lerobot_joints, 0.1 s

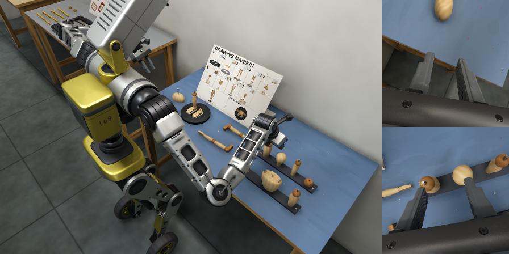R joints 1 52 8 110 -132 79 13, 455 -425 158, 53 -3 -85, -4 -100 1, 52. L joints 47 87 -65 101 -60 58 -76, 383 352 155, 16 -56 -82, -97 -26 -1, 31. Torso joints 416. Base. Camera -257 -738 979, 45 53 -72, 75 -66 -1
{"right_j1.pos": 1.0, "right_j2.pos": 52.0, "right_j3.pos": 8.2, "right_j4.pos": 110.3, "right_j5.pos": -132.4, "right_j6.pos": 78.8, "right_j7.pos": 13.4, "right_grip.pos": 47, "left_j1.pos": 46.6, "left_j2.pos": 87.1, "left_j3.pos": -64.8, "left_j4.pos": 101.5, "left_j5.pos": -60.0, "left_j6.pos": 58.4, "left_j7.pos": -75.6, "left_grip.pos": 28, "t1.pos": 416.4, "forward.pos": 0.0, "left.pos": 0.0, "turn_left.pos": 0.0}

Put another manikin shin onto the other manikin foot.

{"right_j1.pos": -1.4, "right_j2.pos": 51.3, "right_j3.pos": 11.7, "right_j4.pos": 102.7, "right_j5.pos": -134.5, "right_j6.pos": 74.1, "right_j7.pos": 12.7, "right_grip.pos": 47, "left_j1.pos": 46.6, "left_j2.pos": 87.1, "left_j3.pos": -64.8, "left_j4.pos": 101.5, "left_j5.pos": -60.1, "left_j6.pos": 58.4, "left_j7.pos": -75.5, "left_grip.pos": 28, "t1.pos": 415.8, "forward.pos": -0.1, "left.pos": 0.0, "turn_left.pos": 0.0}
